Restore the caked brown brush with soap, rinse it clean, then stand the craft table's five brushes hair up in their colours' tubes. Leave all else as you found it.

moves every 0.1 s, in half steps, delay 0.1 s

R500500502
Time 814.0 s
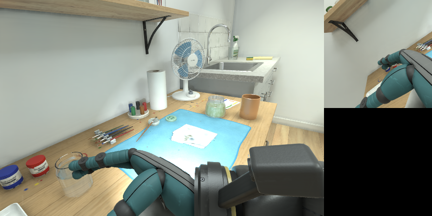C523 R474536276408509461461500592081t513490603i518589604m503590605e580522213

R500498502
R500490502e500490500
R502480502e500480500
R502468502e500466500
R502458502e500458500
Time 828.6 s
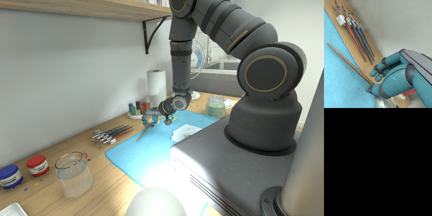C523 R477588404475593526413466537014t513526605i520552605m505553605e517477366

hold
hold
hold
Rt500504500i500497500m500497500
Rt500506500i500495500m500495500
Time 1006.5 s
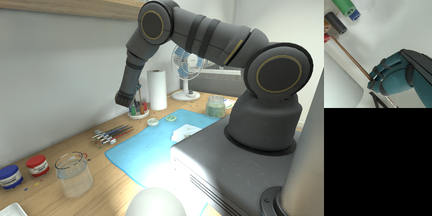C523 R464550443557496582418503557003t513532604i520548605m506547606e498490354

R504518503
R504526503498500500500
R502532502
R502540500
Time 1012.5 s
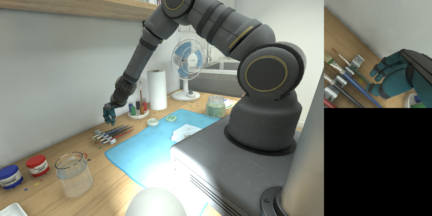C523 R435579401489599501424491565013t513527605i520552605m506552605e512479364

R500512500
R498522500
R498532500
R496540497500498500500
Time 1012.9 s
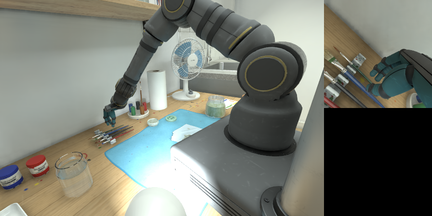C523 R435583401489599501424491565013t513527605i520552605m506552605e512482366

R496542499
R496536499
R498528500
R500518500
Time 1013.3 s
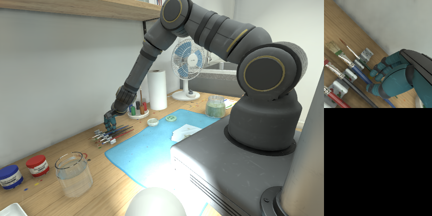C523 R434589401489599501424491564013t513527605i520552605m506552605e511487370

R500510500
hold
hold
hold
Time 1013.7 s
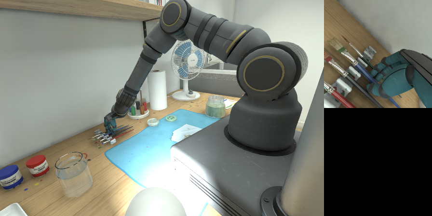C523 R434591401489599501424491564013t513527605i520552605m506552605e511488370

Rt500506500i500495500m500495500
hold
Rt500506500i499494500m500495500
Rt500502499i499498500m499499500
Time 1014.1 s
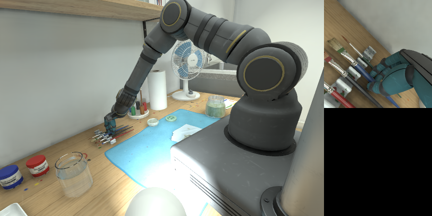C523 R434591401489599501424491564007t513530605i521549606m506549606e511488370

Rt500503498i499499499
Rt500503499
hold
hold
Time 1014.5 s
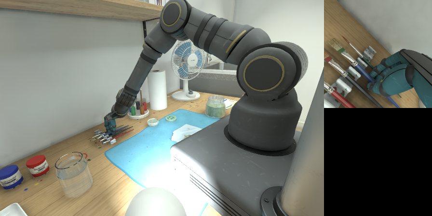C523 R434591401489599501424491564007t512530605i520549605m505549606e511488370

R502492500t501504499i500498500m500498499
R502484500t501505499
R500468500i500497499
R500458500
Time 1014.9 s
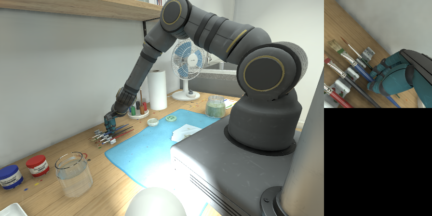C523 R434589401489599501424491564006t512530605i520549606m505549605e511486369

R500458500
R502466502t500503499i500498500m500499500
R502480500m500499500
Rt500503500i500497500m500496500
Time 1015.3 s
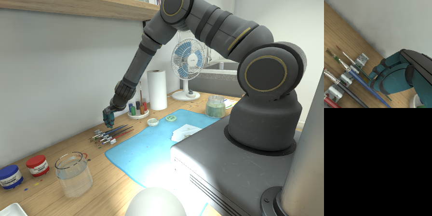C523 R434582401489599501424491564000t513535604i520546605m505547605e511482366

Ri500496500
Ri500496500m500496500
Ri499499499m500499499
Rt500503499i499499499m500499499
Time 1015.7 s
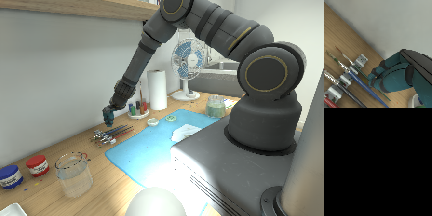C523 R434582401489599501424491564000t513536604i521543606m505544605e511481365

Rt500500499i500501500m500502500
Rt500495500i500505501m500505501
Rt500491500i500508500m500508500
Rt500491501
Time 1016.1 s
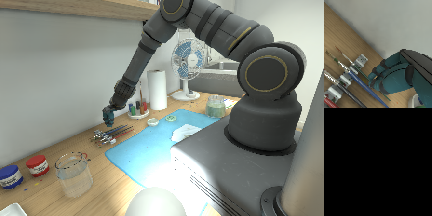C523 R434582401489599501424491564004t513532604i520548605m505548605e511481365

Rm500504500
hold
Rt500499500
hold
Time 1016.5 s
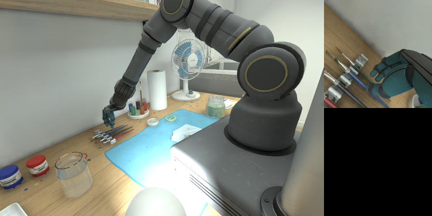C523 R434582401489599501424491564013t513526605i520552605m505552605e511481365

R500502502
R500504502
R499510504500498500500
R499514504
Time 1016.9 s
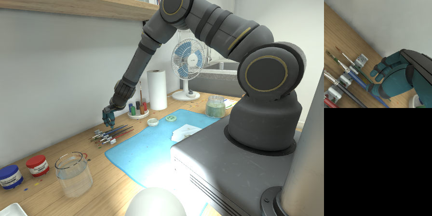C523 R434583401489599501424491564013t513526605i520552605m505552605e511482365

R499520504500498498500
R497522504500498498500
R497524504502496498500
R497526504
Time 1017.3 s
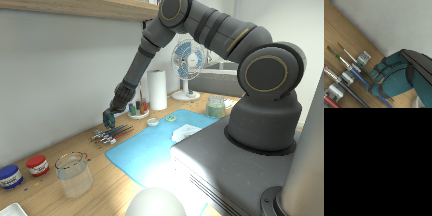C523 R433586401490600501423492563013t513526605i520552605m505552605e510484367

R497522504
R498520502
R500514502e504516515
R500510500
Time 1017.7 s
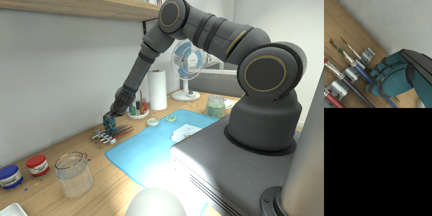C523 R433590402490600502422491562013t513526605i520552605m505552605e509488369

hold
hold
hold
Rt500504500i500498500m500498500
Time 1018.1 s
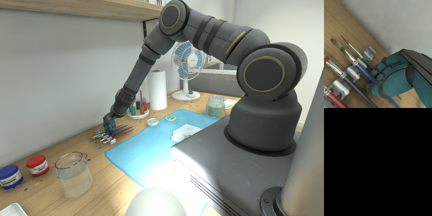C523 R433591402490600502422491562013t513526605i520552605m505552605e510489370

Rt500506500i500496500m500496500
Ri500495500m500495500
Rt500504500i500495500m500495500
Rt500502499i500500499m500500499
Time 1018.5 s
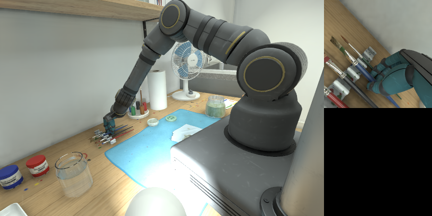C523 R433591402490600502422491562007t513529605i520549606m505549606e510489370

Rm500501499
hold
hold
hold
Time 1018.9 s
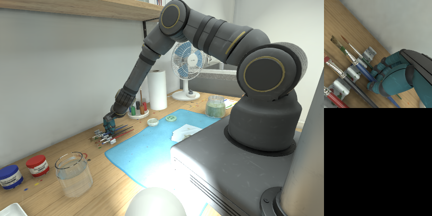C523 R433591402490600502422491562008t513530605i520550605m505550605e510489370

R502492502t500503499i499498500m500499500
R502484502t500504499m500498499
R502468500
R500458500
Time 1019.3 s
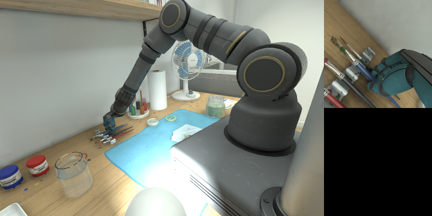C523 R433590402490600502422491562007t513531604i520550605m505550605e510488370

R502458500
R500466500
R500478500
hold
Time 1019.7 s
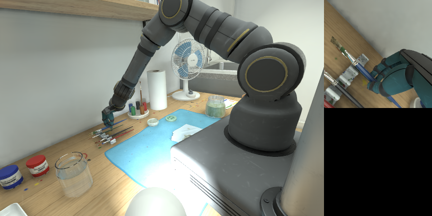C523 R433583402490599502422491562007t513531604i520550605m505550605e510483365

hold
hold
R502494502496500501500
R502486502491500503500
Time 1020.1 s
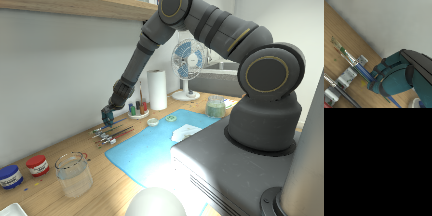C523 R433582402490600502422491562007t513531604i520550605m505550605e510482365

R502470502483500503500
R500458500477502507500
R496444501470504512500
R493438503465506515500
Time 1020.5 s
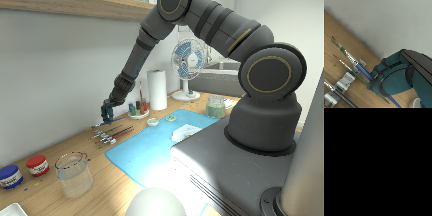C523 R432576401486598489423496563007t513531604i520550605m505550605e510479360

R495434507463508517500
R496432510463510519500
R501434518464512521500
R504434527466514523500
